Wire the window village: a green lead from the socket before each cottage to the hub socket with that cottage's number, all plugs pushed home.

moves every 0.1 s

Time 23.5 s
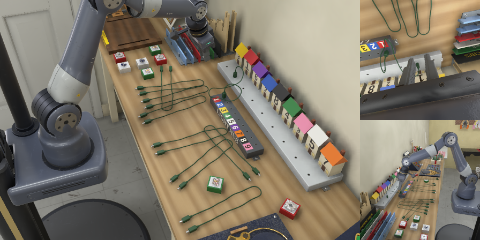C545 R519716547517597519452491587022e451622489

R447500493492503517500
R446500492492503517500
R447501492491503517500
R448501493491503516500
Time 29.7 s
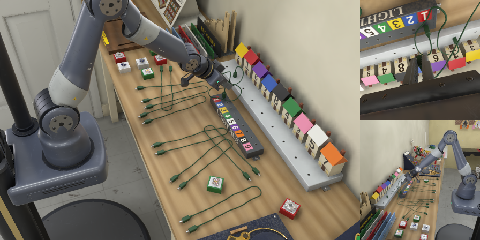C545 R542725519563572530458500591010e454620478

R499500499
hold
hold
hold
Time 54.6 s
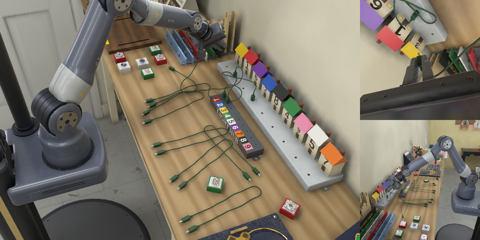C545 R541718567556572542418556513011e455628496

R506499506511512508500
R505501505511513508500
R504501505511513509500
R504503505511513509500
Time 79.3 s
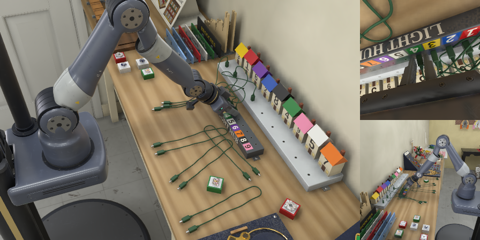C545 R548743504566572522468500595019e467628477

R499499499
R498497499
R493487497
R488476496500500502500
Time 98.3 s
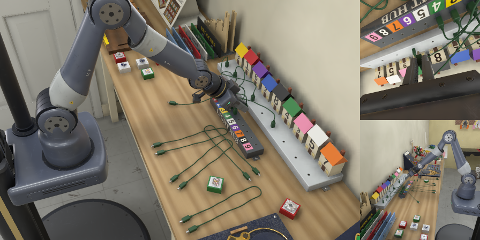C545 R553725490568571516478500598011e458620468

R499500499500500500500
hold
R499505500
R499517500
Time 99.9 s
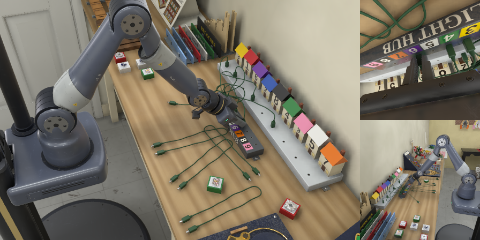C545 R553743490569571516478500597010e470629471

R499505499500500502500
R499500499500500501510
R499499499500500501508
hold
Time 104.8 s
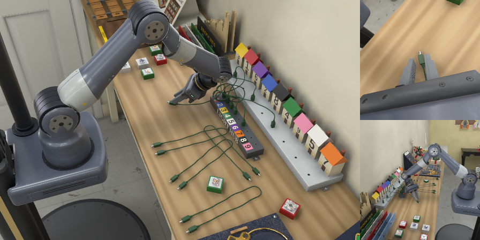C545 R494747525433571521530500595021e479644488

R495512501501501502500
R496512500
R497507499
hold
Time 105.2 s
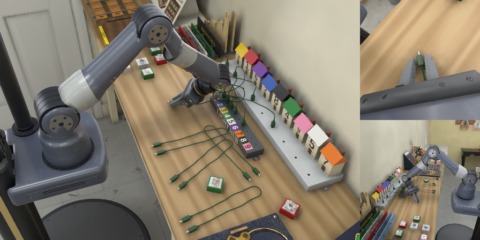C545 R492751525432570522530500595021e480647489

R499501500500500500500
hold
R499501500500500500478
hold
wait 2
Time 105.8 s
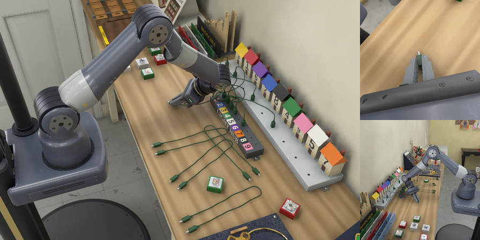C545 R492751525431569522531500595011e481648489

R499499499
R499487499500500499500
R501472500501499497500
R507462501503498492500
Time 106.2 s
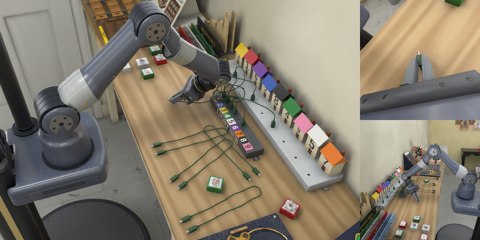C545 R493746525433571522530499595010e478643488

R512461502504497487500
R514465502505496484500
R515469502506495483500
R516473503506495483500
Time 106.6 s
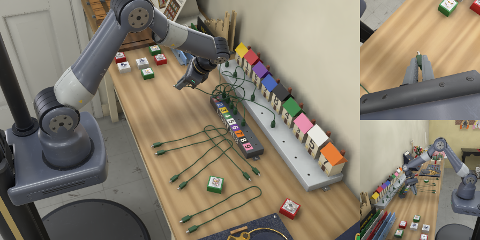C545 R499730527448582525523485596010e468631484

R517476503505495483500
R519479503504495483500
R520482503504495483500
R523485504504495482500
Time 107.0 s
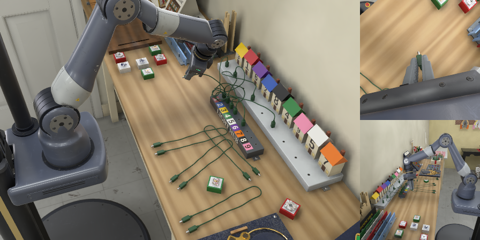C545 R507722528468591527510475596010e460624481

R525488504503494482500
R526492505502494482500
R527495505503495483500
R529497505502494483500
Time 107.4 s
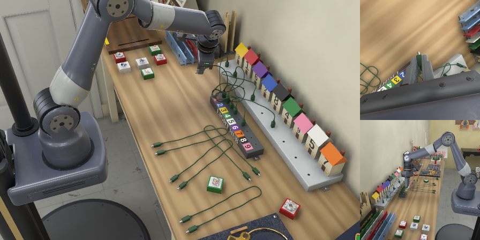C545 R519718531491595530494470595010e457622480

R531499505502494482500
R531500506501494482500
R530499505501495482500
R530499505500495482500
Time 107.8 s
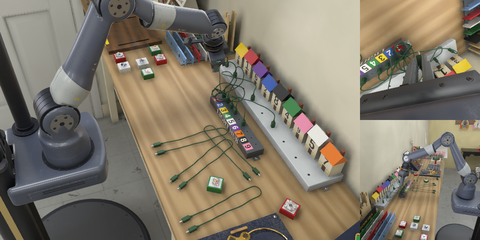C545 R532718534513594532478472593010e458623481

R530499505500495482500
R530500506500494482500
R530501505499495482500
R529502505498495482500
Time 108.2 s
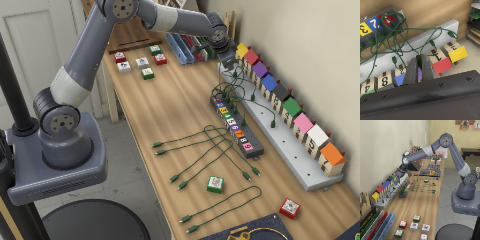C545 R546718536535588533464480591011e460625483

R526503505498495482500
R524507504498495482500
R520511503498496483500
R513513503498497486500
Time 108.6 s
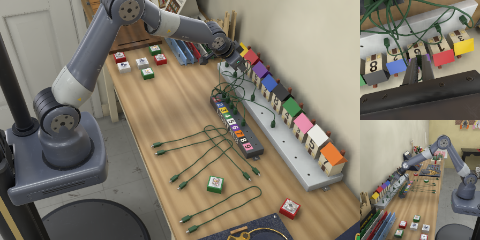C545 R557722539554577534454494588011e463628486

R506513502499498489500
R502507500499499494500
R500502499
hold
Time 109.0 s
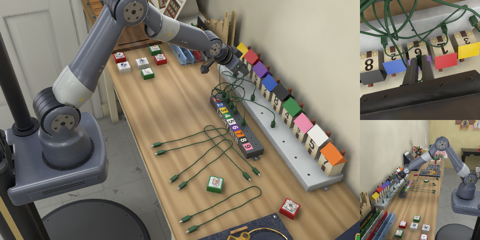C545 R558725539561572534451500587010e465630488

hold
hold
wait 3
R499503487501501500500
R499510478501503500500
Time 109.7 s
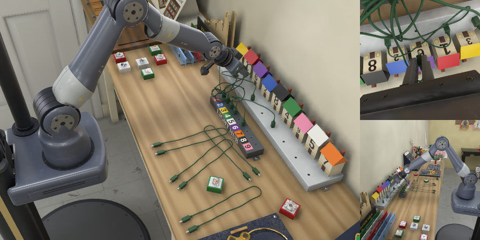C545 R558727536561572533453500588010e465630487

R499519484
R499527494
R500527499
R500522500
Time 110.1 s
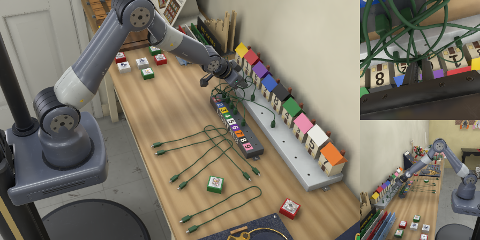C545 R558738534562572532454500589011e469634488

R499513501
R499505502
R499501506500499500500
R499499512500498500500
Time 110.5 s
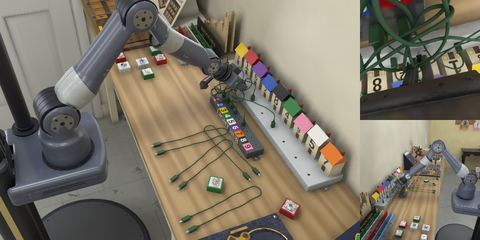C545 R558740536561572533453500588010e471636489

R499499515500497500500
R499499514
R499498507
R500496499
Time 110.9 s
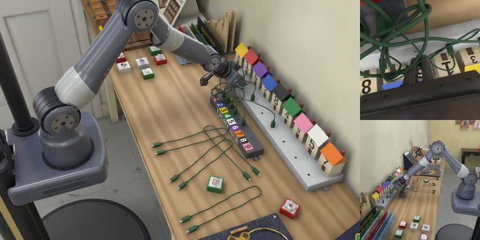C545 R558740540560572534451500587010e471637491

R500496495
R500498494
hold
R499501498
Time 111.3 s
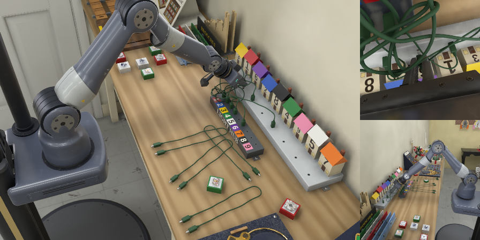C545 R559739539561572534451500587010e471637490

R499506499
R499512500
R500514500499501501500
R499517499498501503500
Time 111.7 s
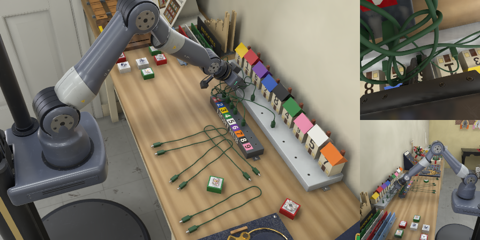C545 R559742539561571534452500587011e472638491

R499517499
hold
hold
R499506498500500501500
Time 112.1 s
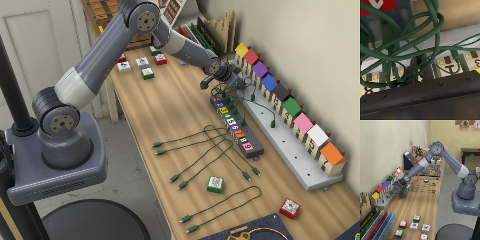C545 R559743539561572534452500587010e472639492

R500500498500500500510
R500499498500500501508
R500497500
hold
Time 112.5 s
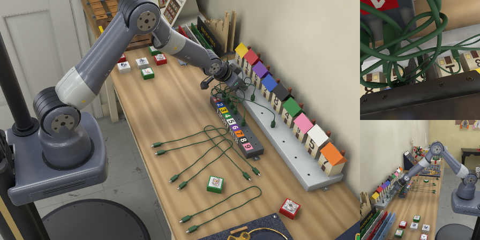C545 R559743539561572534452500587018e472639491

hold
hold
R494487495
R488474492499500501500
R485461491498500505500
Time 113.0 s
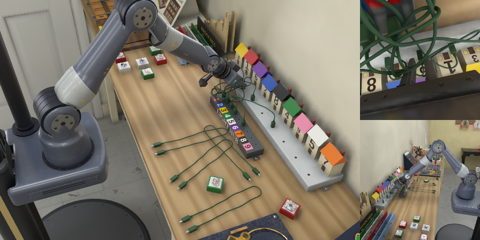C545 R557738537560572533452500587018e469635489

R485456491496501510500
R483456485495501513500
R479463479494501515503
R473475470493501516500
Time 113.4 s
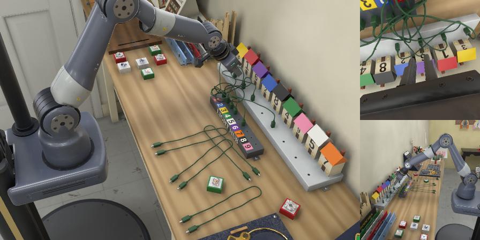C545 R549720532547584527453498588020e459624483

R469487463493501516500
R466495459493501516500
R466499458493501515500
R466500458493502515500
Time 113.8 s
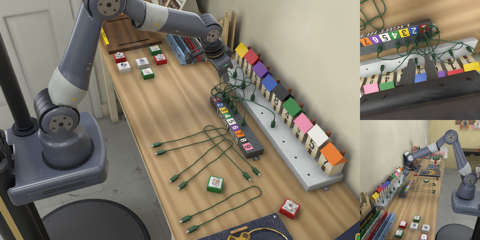C545 R535716515527595518455496589021e452619476

R465500458493502515500
R465500457493501515500
R466500458493501514500
R466501457493502515500
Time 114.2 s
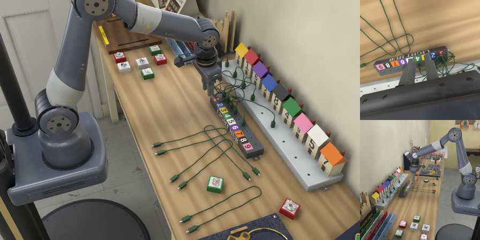C545 R521716497506600507457496590021e448615470

R466501458493502515500
R465501458492501515500
R465503458492501515500
R468510461492501516500
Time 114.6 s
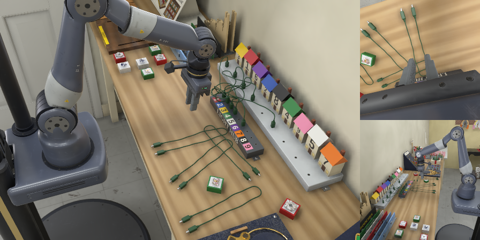C545 R506717480485599497460497592021e445614465

R472519467492501516500
R477531476491502516500
R482539483492502515500
R489537491493501512500
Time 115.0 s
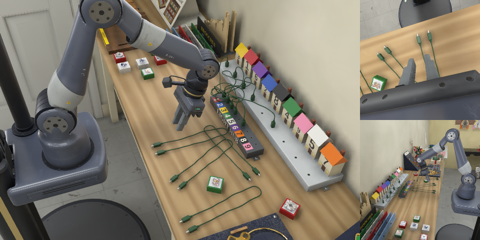C545 R496728469463592486463499593021e456619466

R493528496495500508500
R497515499498500504500
hold
R500500499500500500500
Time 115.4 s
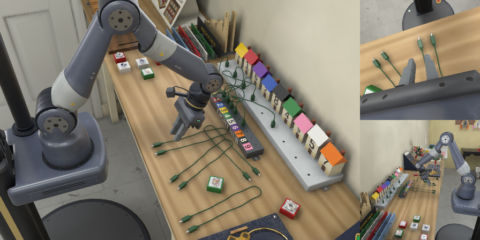C545 R495736468455588482463500593021e463624468

hold
R498500500
R494504498499500504500
R490509497497500508500
R486514495495500511500
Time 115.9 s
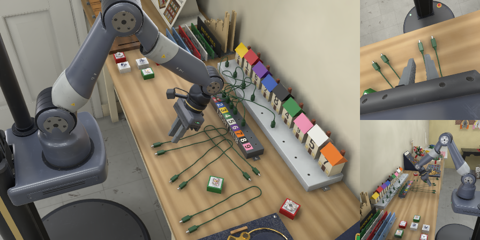C545 R493738467450584480463500593021e466626468

R482516494494500513500
R483517495495500512500
R486516496497500510500
R490514497498500507500
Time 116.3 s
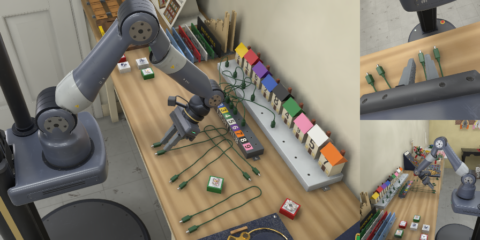C545 R486746465436573475463500593021e475634471

R493512497498500504500
R495512498
R496512499
R498507499500500500500
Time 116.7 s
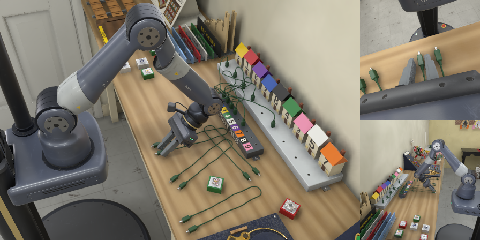C545 R483751464434570473463500593021e479638472

hold
hold
R499502499500500500478
hold
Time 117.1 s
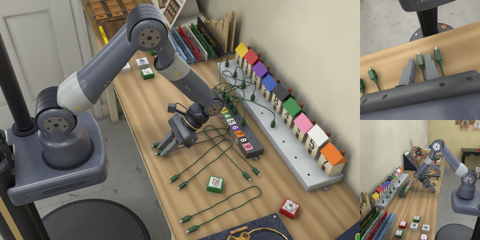C545 R483751464433569473463500593020e479638472

R499502499500500499500
hold
hold
hold
R500495498
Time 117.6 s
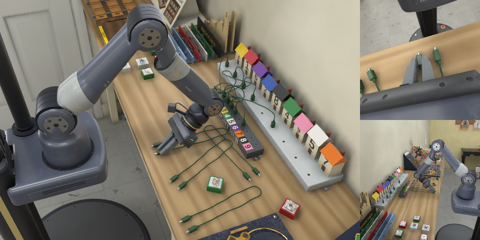C545 R483751465433569474463499593011e479638472

R500481498500500498500
R503467501501500495500
R509460504503500490500
R513460506504500486500
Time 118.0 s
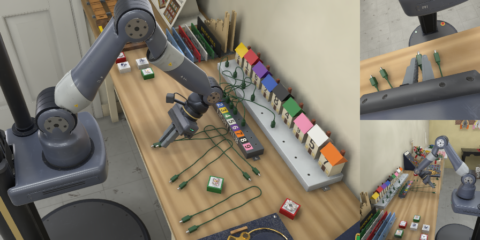C545 R486739465439575475463501593010e470629470

R515463507505501483500
R517469508505501483500
R519473509505501483500
R521476510506501483500
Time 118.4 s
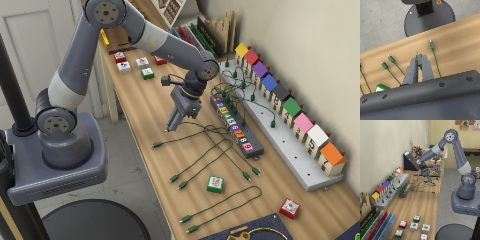C545 R493725469460590482465503594010e454618467

R522480511506500483500
R524485512505500483500
R527489513505501483500
R529493514506501482500
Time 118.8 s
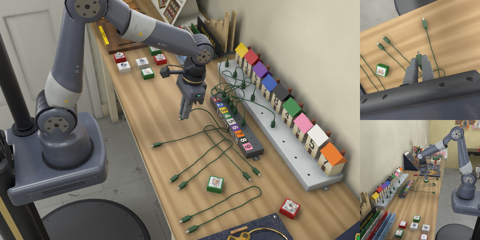C545 R504719474484598490466504594010e445614465

R531496515506501482500
R532499515506501483500
R533500516506500482500
R532500516506500482500
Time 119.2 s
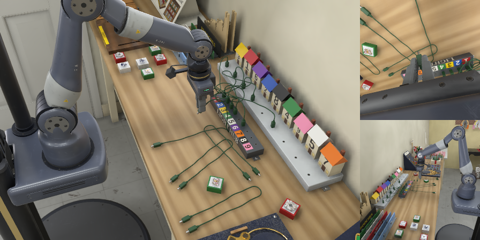C545 R518718481510600499469504595011e443613465

R532499515506501483500
R533500515506501483500
R533500516507500482500
R532501516507500482500
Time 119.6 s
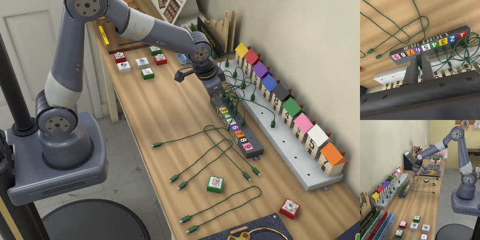C545 R532718488535593508471503596011e445614467

R532501515506501482500
R530503515506501483500
R528506514507500483500
R523509510506500485500
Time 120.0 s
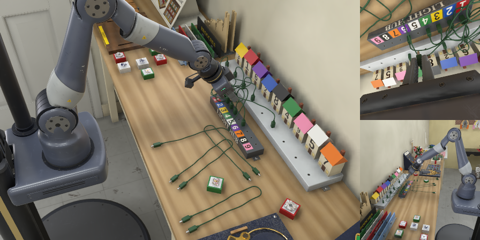C545 R546719495557580516472501596011e451616469

R515511506504500488500
R507510503503500492500
R502505501
hold
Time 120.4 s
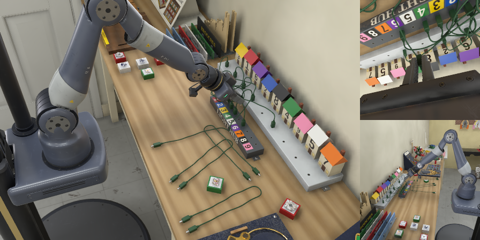C545 R550723497567572519472500596011e455619470

hold
hold
R499500499500500499500
R499502499
R500512500
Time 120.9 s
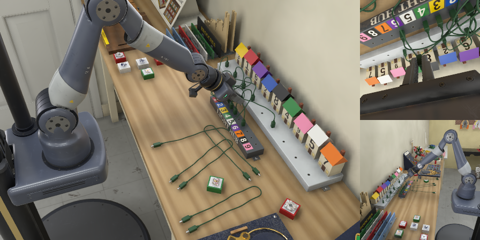C545 R550723497567571519472500596011e455619470

R500524500
R499531499
R499530499
R499523499
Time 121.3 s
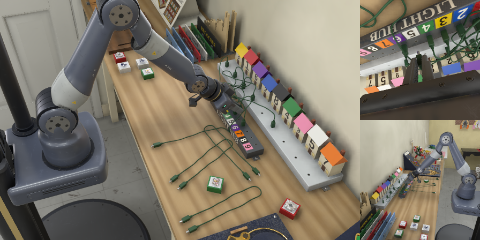C545 R550735497567572519472500596011e463624473

R499515500
R499512500
R499513499500500501500
R500513499500500502500
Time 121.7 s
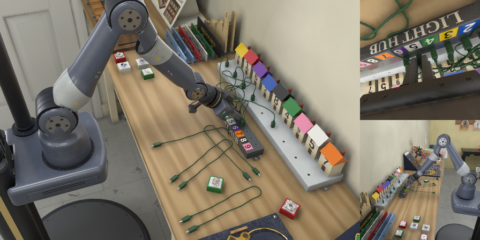C545 R550741497567571519472500596011e467628474

R500515499
R499513499
R499511499
hold
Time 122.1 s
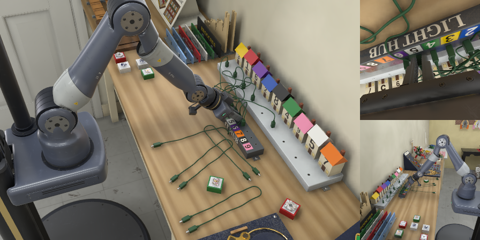C545 R550743497568571520472500596011e468629474

hold
R500505499
R500500499500500501510
R500499499500500501508
hold
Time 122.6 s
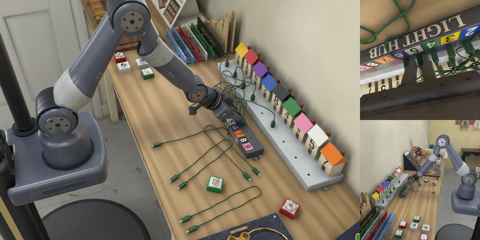C545 R550743497567572520472500596019e468628474

hold
R498496499499500500500
R492485497495496500500
R486474496491491501500
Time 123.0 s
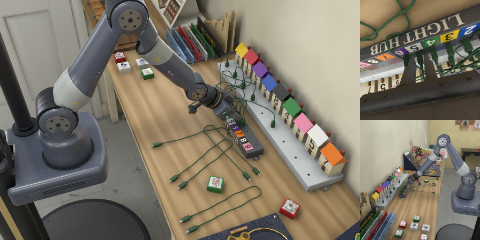C545 R549740497566573519470503595019e465626473

R486469496489489501500
R489469496488489501500
R492472496487489501500
R495475496486490501500
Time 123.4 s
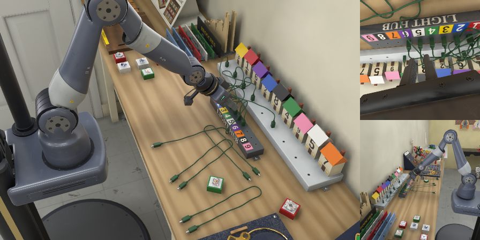C545 R544727495562577516454518587019e454618470

R496479494486490501500
R497482491486491502500
R499486487486492503500
R500488485485492503503
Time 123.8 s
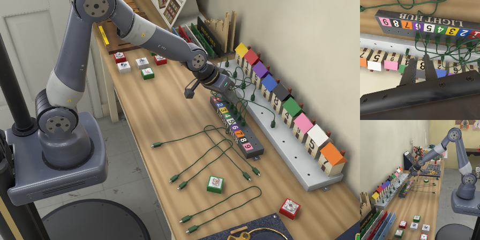C545 R543719492558581508442534574019e448615469

R502491483485491503500
R502494482485489504500
R503496480486488505500
R504497478486488505500
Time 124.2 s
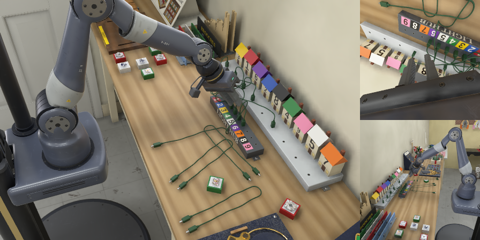C545 R544717484553585499429545554022e448615468

R505498476487487505500
R504499476487487505500
R504499476487487505500
R505499476487487506500
